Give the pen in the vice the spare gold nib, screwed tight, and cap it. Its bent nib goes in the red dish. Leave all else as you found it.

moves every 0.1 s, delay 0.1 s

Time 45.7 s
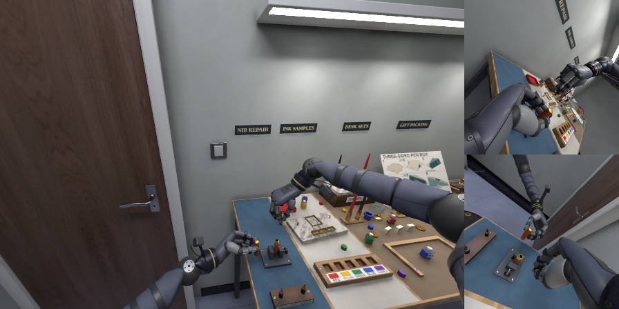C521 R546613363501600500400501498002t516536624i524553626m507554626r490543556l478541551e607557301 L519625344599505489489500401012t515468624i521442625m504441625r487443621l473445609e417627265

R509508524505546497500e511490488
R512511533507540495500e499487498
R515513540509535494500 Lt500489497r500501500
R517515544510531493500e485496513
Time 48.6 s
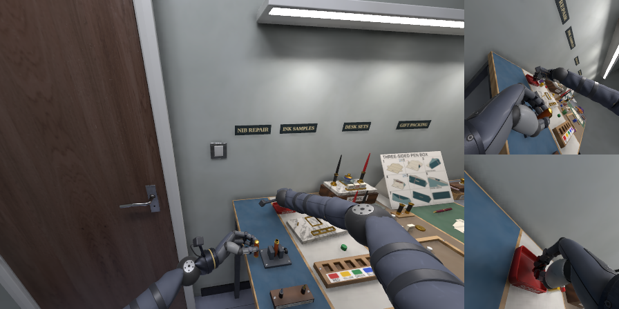C521 R571642420539588526502471596002t516536624i524553626m507554626r490543556l478541551e579574315 L519625344599505489489500401012t515468624i521442625m504441625r487443621l473445609e417627265

Rt500499500i500499500m500499500
Rt500499500i500502500m500502500
Rt500498500i500503500m501503500
Rt500497500i500504500m500504500
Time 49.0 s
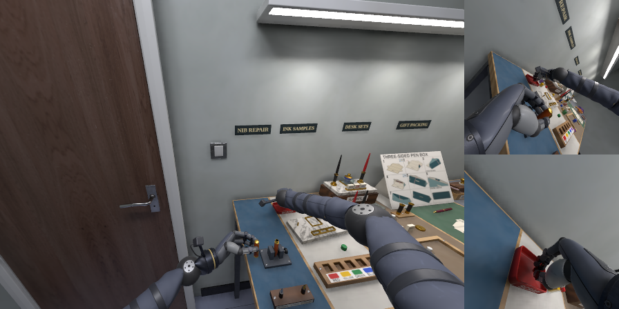C521 R571642420539588526502471596005t516534624i524554626m507554626r490543556l478541551e579574315 L520625344599505489489500401012t515468624i521442625m504441625r487443621l473445609e417627265

Rt500492500i501511500m500511500r500499502l500499501
Rt500492500i499511499m500511500r500500504l500499504
Rt500496500i499508499m500508500r500499504l500499503
Rm499502500l501499505
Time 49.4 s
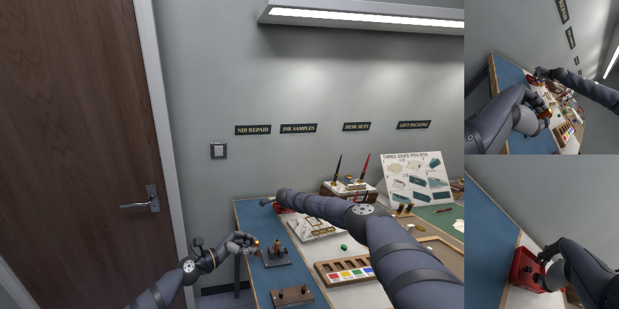C521 R571642420539588526502471596021t515527624i525564626m507564626r490542558l478540553e579574315 L520625344599505489489500401012t515468624i521442625m504441625r487443621l473445609e417627265

Rr500497504l501499504
Rr500498504l501499504
Rr500499504l500500502
R500492499l500500502e501491501
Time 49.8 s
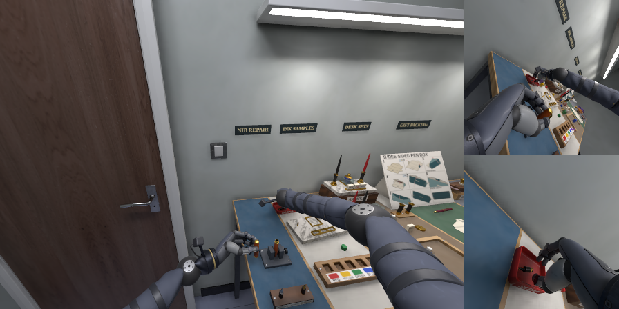C521 R571642420539588526502471596025t516527624i524567625m506566626r490540563l479539558e579574315 L520625344599505489489500401012t515468624i521442625m504441625r487443621l473445609e417627265

R500477497500499500500r500500502l500500501
R499466489497495500500
R497464474492488500500
R495467462489482500500i500499500
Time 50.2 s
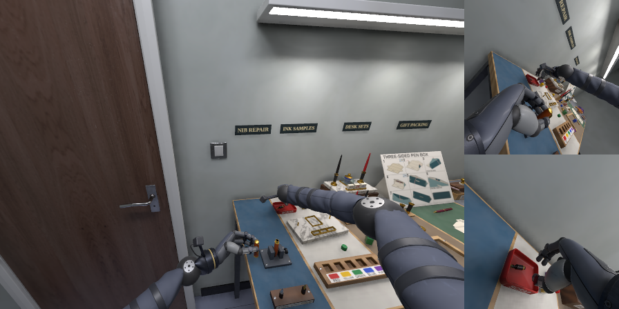C521 R570634418538589526499473596024t516527624i524567625m506566626r490540566l478539560e584567314 L520625344599505489489500401012t515468624i521442625m504441625r487443621l473445609e418627264

R494472455488478500500e544469473
R493479451488476500500e540473471
R492486449487475500500
R492491448487474501500e535495470
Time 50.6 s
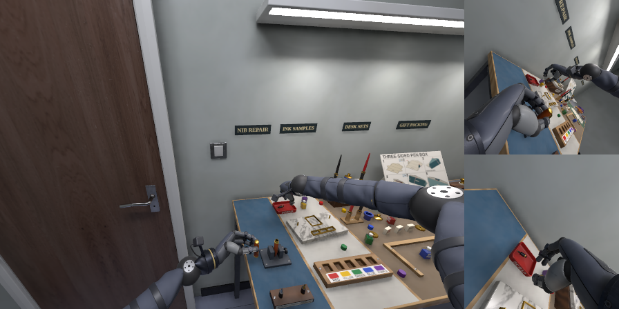C521 R567622400532592522469488594024t516527624i524566625m506566626r490540566l478539560e603554303 L519625344599505489489500401012t515468624i521442625m504441625r487443621l473445609e417627265

R493495448487473502500e533505470
R493496448488473502500
R492496448489472502500
R492496447489472503500
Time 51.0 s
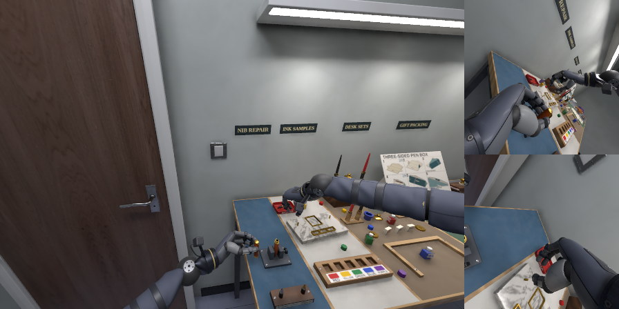C521 R564619377523596516435503576024t516527624i524566625m506566626r490540566l478539560e617554290 L519625344599505489489500401012t515468624i521442625m504441625r487443621l473445609e417627265

R492497447489472503500
R492497448490472504500
R493497448491472504500
R493498447492472504500e510505483
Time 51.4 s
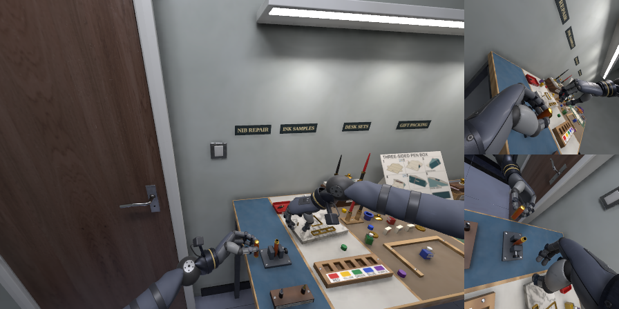C521 R560617354514599510410508542024t516527624i524566625m506566626r490540566l478539560e625557280 L519625344599505489489500401012t515468624i521442625m504441625r487443621l473445609e417627265

R492498447493471505500
R492505450493472505500
R493517454494475505500
R495530464495481504500
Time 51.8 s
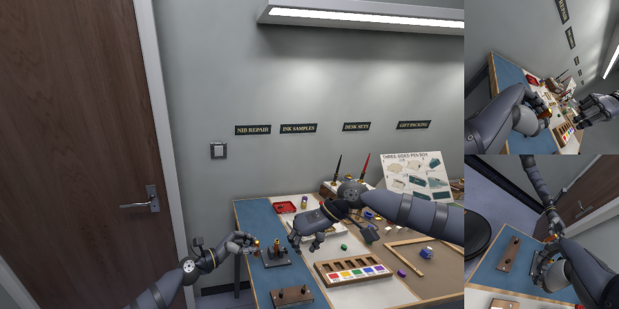C521 R557617332505600504400505501024t516527624i524566625m506566626r490540566l478539560e630560273 L520625344599505489489500401012t515468624i521442625m504441625r487443621l473445609e417627265

R498541479497489503500
R499542491498495501500
R500533497499498500500
R500524500e496502506
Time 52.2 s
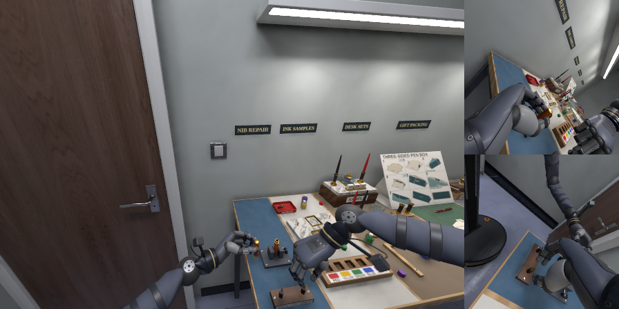C521 R555633321500600500402500482024t516527624i524566625m506566626r490540566l478539560e630564273 L519625344599505489489500401012t515468624i521442625m504441625r487443621l473445609e417627265

R500519500e497500506
R500512500
R500505500
hold
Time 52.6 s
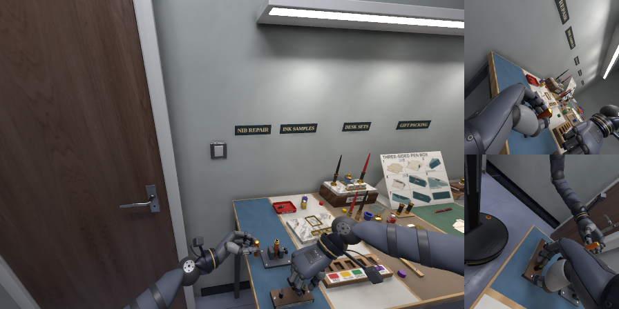C521 R556642321500600500402500481024t516527624i524566625m506566626r490540566l478539560e629565275 L519625344599505489489500401012t515468624i521442625m504441625r487443621l473445609e417627264

hold
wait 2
R499500499500499500500t499505500i500496500m500494500
R498501499500498500500
R499501499500498500500t500505500i500495500m500494500
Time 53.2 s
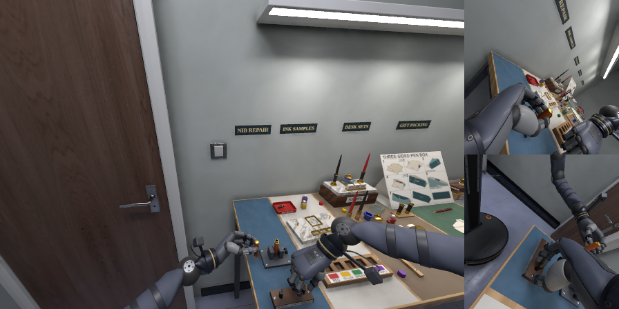C521 R555642321500600500402500480019t515529624i524564625m506563626r490540566l478539560e628565275 L519625344599505489489500401012t515468624i521442625m504441625r487443621l473445609e417627264

R500500500500498500500t500504500i500495500m500494499
R500499500500498500500t500504500i500495500m500494500
R500500500500497500500t500504500i500495500m500495500
R500500500t500504500i500495500m500495500
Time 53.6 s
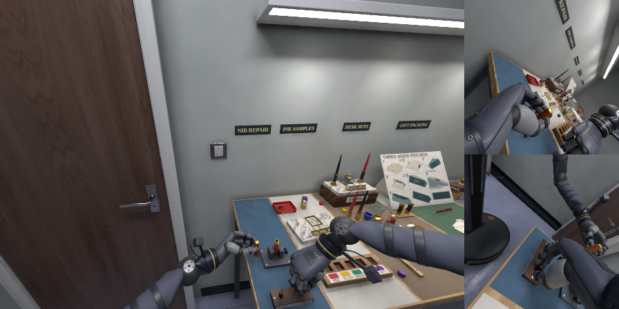C521 R555642320500600500403500477008t515534624i524558625m506556626r490540566l478539560e628565276 L519625344599505489489500401012t515468624i521442625m504441625r487443621l473445609e417627264

R500499500500498500500t500499500i500495500m500500499
R500492500500496500500t500499500i500494500
R500484500500495500500t500506498i499499499m500497498
R499472501500492500500t501512496i499498498m500494498r500500497l501500498
